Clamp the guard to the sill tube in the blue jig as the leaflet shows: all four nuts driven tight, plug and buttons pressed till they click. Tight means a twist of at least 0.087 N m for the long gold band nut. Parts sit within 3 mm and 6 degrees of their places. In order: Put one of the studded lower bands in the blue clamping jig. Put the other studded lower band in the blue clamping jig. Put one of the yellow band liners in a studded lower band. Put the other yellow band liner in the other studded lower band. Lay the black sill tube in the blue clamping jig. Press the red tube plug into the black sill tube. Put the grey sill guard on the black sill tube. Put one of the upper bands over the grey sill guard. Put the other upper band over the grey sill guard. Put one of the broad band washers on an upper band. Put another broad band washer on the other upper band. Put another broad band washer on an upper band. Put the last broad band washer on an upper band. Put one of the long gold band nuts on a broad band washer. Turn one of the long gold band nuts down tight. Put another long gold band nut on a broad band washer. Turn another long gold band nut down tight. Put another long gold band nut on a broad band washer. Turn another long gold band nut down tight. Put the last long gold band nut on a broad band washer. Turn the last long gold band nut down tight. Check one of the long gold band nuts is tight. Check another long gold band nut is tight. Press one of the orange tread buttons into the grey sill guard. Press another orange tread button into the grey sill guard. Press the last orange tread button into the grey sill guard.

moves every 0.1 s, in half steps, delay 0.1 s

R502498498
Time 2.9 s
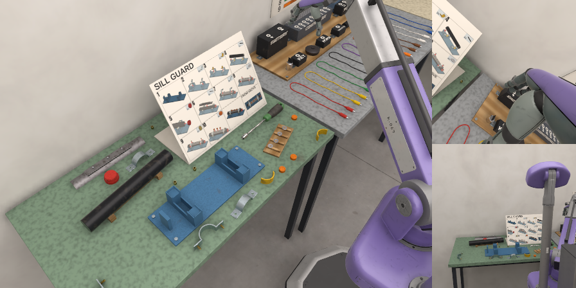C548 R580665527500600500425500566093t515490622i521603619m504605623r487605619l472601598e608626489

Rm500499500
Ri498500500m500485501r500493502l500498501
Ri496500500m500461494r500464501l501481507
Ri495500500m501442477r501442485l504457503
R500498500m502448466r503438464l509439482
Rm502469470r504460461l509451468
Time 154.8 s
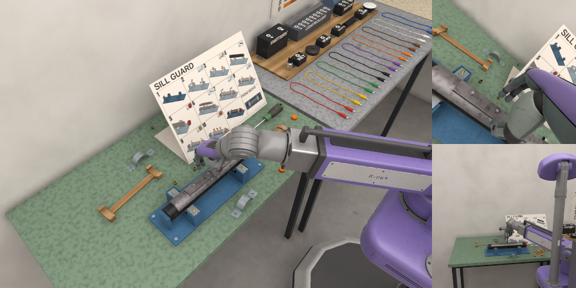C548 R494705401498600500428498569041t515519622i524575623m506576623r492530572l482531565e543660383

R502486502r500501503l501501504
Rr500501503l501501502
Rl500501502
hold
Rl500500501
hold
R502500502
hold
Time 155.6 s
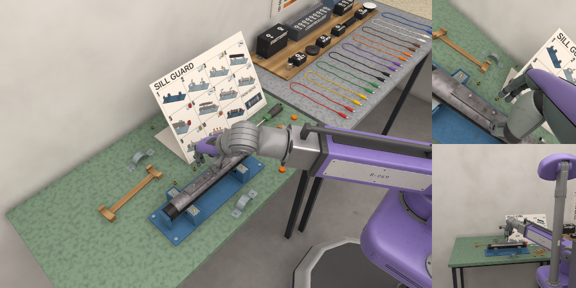C548 R494703401498600500428498569040t515520622i524575623m506575623r492532578l482532570e543657383

hold
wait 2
Rt500497501i499504500m500496499
Rt500488502i497514499m499487496
Rt500478501i494522497m499470480
Rt500478500i493523496m500468470
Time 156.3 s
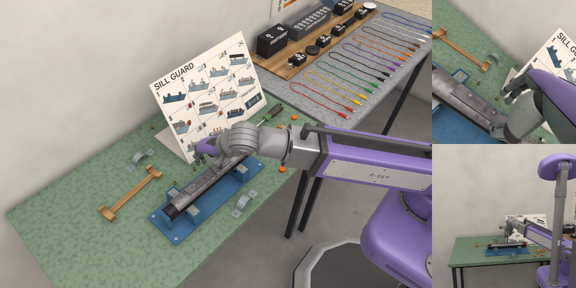C548 R494703401498600500428498569047t515513623i522584623m506567620r492532578l482532570e543658383

Rt500481498i495516496m501476470
Rm501490486
Rm501496493
Rm500499496
R496498503t500503500i500498500
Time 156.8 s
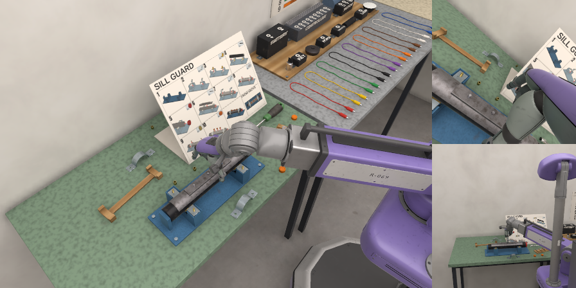C548 R494703401498600500428498569065t515490622i516604619m506537589r492532578l482532570e543658383

R472496513t500506500i499495501
R443496526500498498500t500509500i499493502
R415496538t500511500i499491502
R400500545t500511500i500494502
R391504551500498500500t500511500i500495501
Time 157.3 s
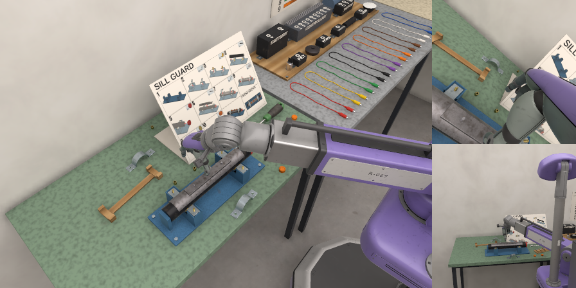C548 R482703406499600500427499569050t515501622i515595621m506537586r492532578l482532570e533657386

R393510554t500511500i500495501
R394516556500496500500i500492501
R398520559t500506500i500493501
R401522561t500504500i500492501
R403526563500498502500t500504500i500491501
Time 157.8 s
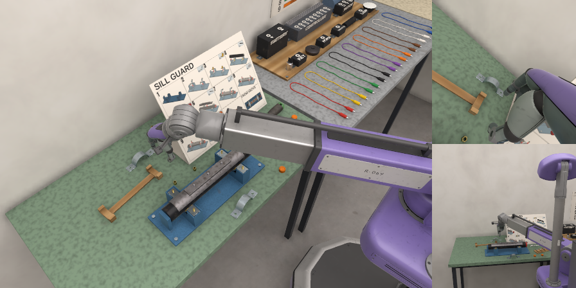C548 R456706419501600500426501567032t515514622i515586622m506537586r492532578l482532570e506658398

R411528559t500503500i500491500
R418530556t500504500i500494500
R437528547t500505500i500498500
R453520536t499500500i500497500
R477510518502498502500t500499500
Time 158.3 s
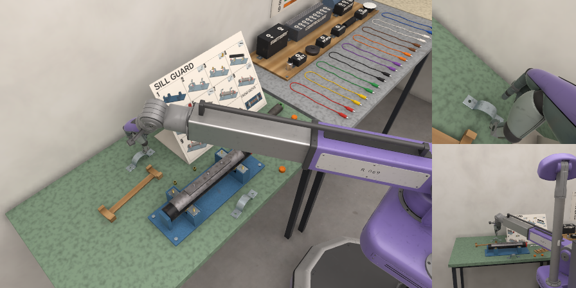C548 R436714433501600499425501567021t515520622i515576623m506537586r492532578l482532570e485664411

Rt500501500
Ri500497500
Rt501514497i501486498m500498498r500499497l501500498
Rt500502500i499500500m500500501r500499500l501500501
Ri499503500m500500501
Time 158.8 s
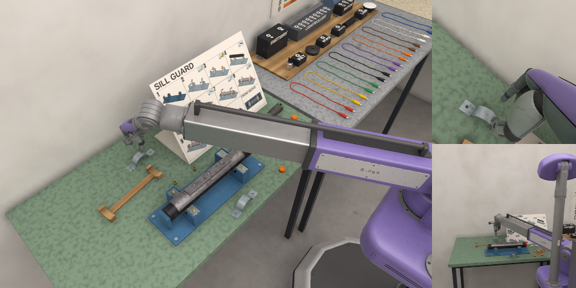C548 R434715434500600500425500566008t516527621i516566622m506536586r492531577l482532569e482666413

hold
R504496499
hold
hold
R502496500
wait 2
R504520501498500500500
R504542501
